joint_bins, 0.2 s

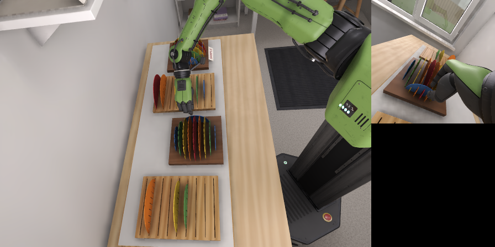R joints -49 110 91 42 69, 411 -382 104, -2 17 -98, 52 84 14, 5, tips 15 32 124, 16 61 126, 6 44 73, -10 40 66. Torso joints 740. Base. Camera 546 134 843, -10 -53 -84, -90 40 -15

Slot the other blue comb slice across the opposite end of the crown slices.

137 132 129 124 152 14 128 128 128 128 128 128 128 128 128 128 128 128 128 128 128 128
